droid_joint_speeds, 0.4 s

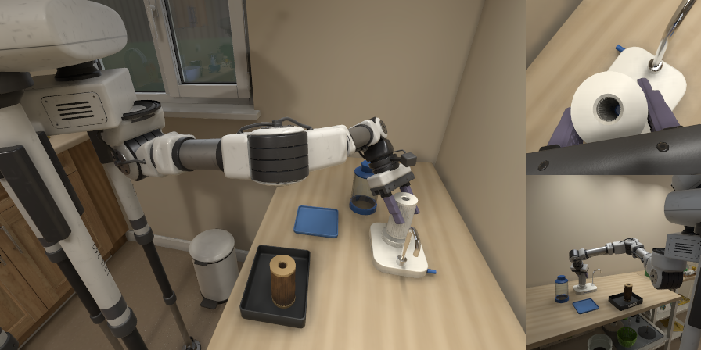R joints 48 101 -104 90 -114 90 114, 846 -170 117, 22 -57 -79, -94 -34 -1, 52. Torso joints 678. Base. Camera 406 -607 555, 16 85 -50, 97 -22 -6

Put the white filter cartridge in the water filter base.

[-0.01, -0.03, -0.02, -0.01, -0.02, -0.02, 0.01, 0.64, 0.000, 0.000, 0.000, 0.000]
